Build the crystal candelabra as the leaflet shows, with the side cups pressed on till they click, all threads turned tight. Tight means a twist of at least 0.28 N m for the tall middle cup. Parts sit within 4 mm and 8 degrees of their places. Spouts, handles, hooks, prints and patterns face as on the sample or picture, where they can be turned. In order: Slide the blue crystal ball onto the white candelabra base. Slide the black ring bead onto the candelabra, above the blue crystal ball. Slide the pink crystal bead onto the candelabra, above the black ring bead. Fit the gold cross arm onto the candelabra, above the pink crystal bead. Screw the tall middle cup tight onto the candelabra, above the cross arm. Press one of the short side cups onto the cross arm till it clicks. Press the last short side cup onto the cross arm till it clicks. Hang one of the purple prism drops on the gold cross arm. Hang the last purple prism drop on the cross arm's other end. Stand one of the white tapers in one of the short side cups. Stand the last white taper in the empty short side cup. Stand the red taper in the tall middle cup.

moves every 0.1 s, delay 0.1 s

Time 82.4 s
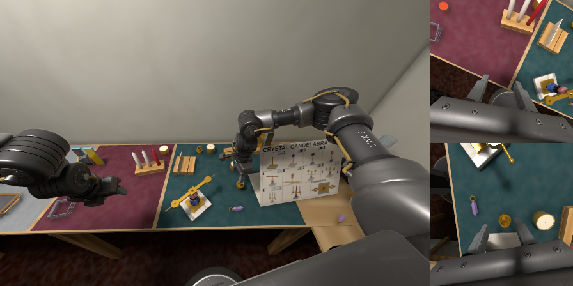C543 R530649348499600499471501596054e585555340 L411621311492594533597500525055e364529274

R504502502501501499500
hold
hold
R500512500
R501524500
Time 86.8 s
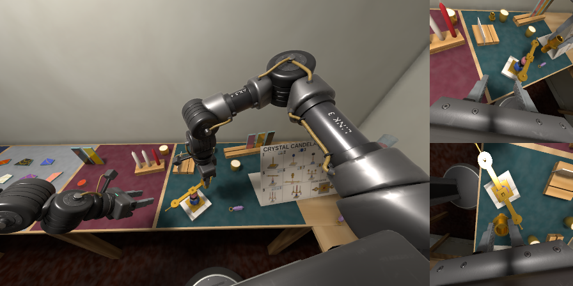C543 R484624328501600500455500589028e537531337 L438629313547571552581488443055e348565253

R477508497500498501500 L520505499509517495500
R490508499 L521506499509518495500
R498503500 L521505499508518496500
R501500500 L521505498508517496500
L520505498508517495500e505510507
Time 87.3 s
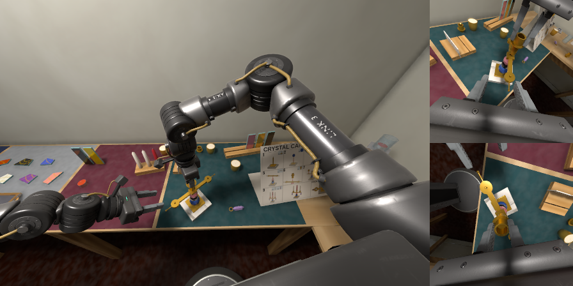C543 R475626326500600500453500588028e531534336 L449632312568559543558493419055e349574252

L518505498508516495500
L516505498508514496500
L510503498505509498500
L504501499
hold
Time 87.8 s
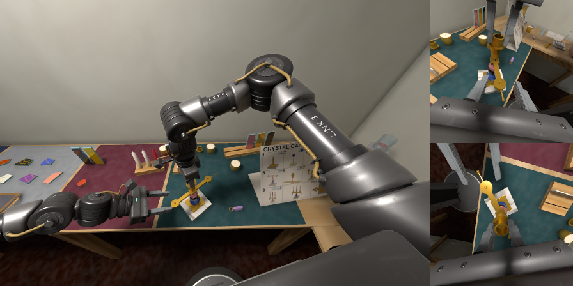C543 R475626326500600500453500588028e531534336 L457634311580550533537501407055e352578255

hold
L505510501
L510519503
L512523505
L510520505500500500500
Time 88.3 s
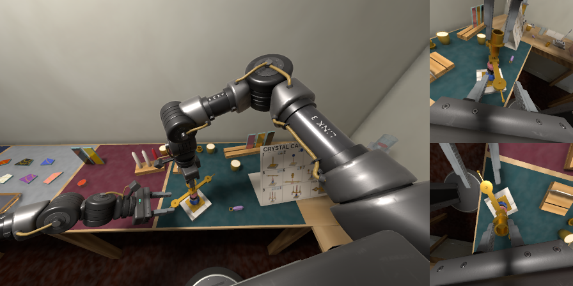C543 R475626326500600500453500588028e531534336 L460639312580550532537500407055e355583258

L507512502
hold
L500500500
hold
L500500500500500500495
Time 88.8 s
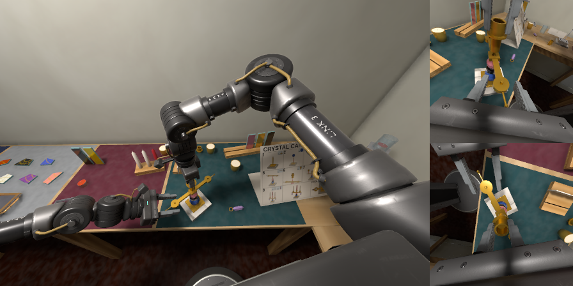C543 R475626326500600500453500588028e531534336 L462644313580550532537500407055e356585260

hold
hold
L500499500500500500495
hold
L500500500500500500495
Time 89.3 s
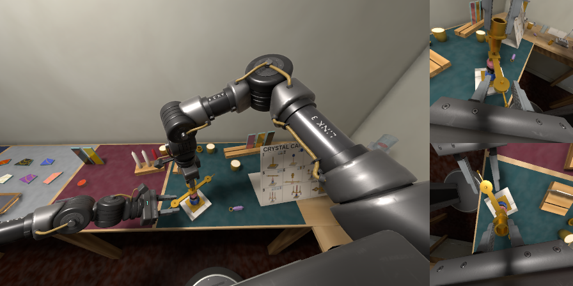C543 R475626326500600500453500588028e531534336 L462644313580550532537500407045e356585260

hold
L501500499500500500495
hold
L500500500500500500495
hold
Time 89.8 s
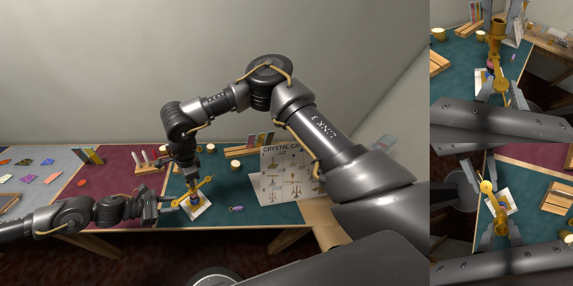C543 R475626326500600500453500588028e531534336 L462644313580550532537500407031e356585259

L500500500500500500495
hold
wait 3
R500503500
R500506500
R500507499
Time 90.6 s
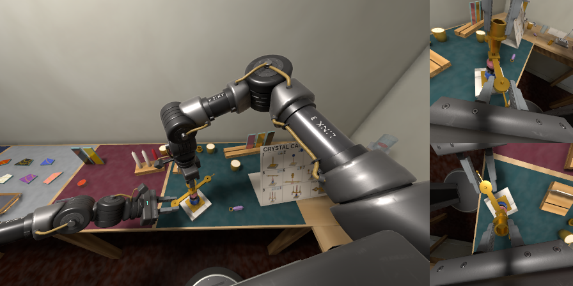C543 R475628326500600500453500588028e530535336 L462644313580550532537500407031e356585259

R500506500
R500504500
hold
hold
R500501500500523500490e500501500
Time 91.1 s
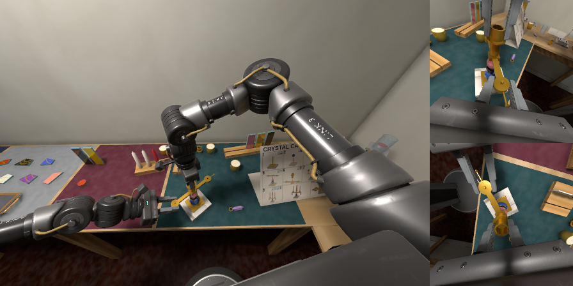C543 R475629326500600500453500588028e530536336 L462644313580550532537500407031e356585260

R500501500500546500500e499498499
R500501499500555500500
R500501499500556500500e499502500
R500501499500556500500e498499499
R500501499500556500500
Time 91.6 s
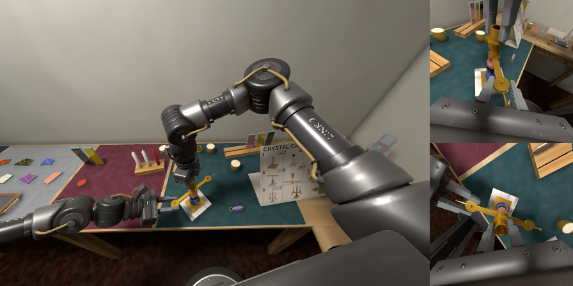C543 R475629326500600500553500585027e530535336 L462644313580550532537500407031e356585259

R500501498500557500500e498499499
R500501498500557500500
R499501498500556500500e499502500
R499501498500556500500e498499499
R499501498500556500500
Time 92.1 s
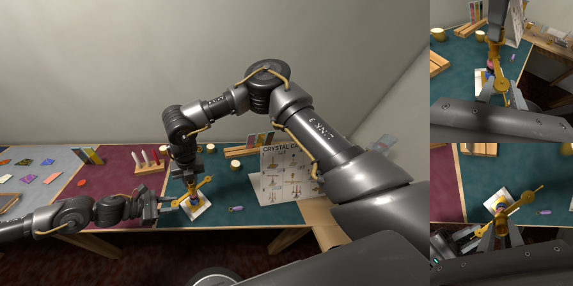C543 R475629327500600500600500498027e530536337 L461644313580550532537500407031e356585259

R498501498500556500500e497501499
R498501498500557500500e496498498
R498501498500557500500
R498501499500556500500e498499499
R497501499500556500500e498498499
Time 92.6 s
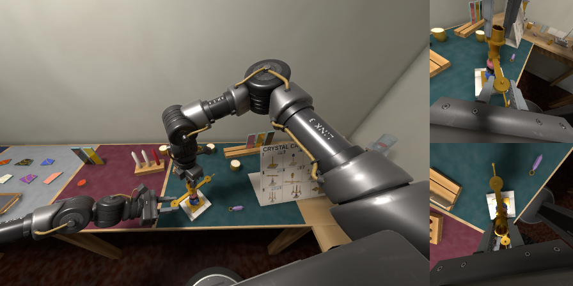C543 R475629326500600500558500419027e530536337 L461644313580550532537500407031e356585259

R497501499500556500500e496503499
R497501499500557500500e497500499
R498501500500557500500
R498502500500556500500e499507501
R498502500500557500500e499502500
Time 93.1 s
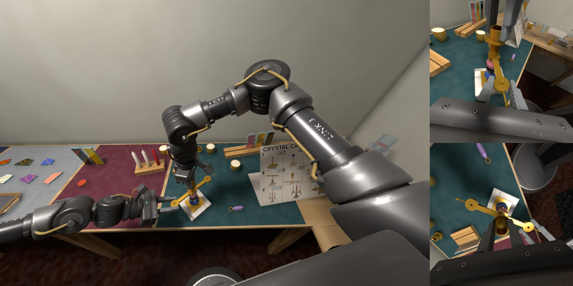C543 R475629326500600500460500408027e531537337 L461644313580550532537500407031e356585260

R498502500500553500500e498498499
R499502501500533500500
R499501501500513500500
hold
hold
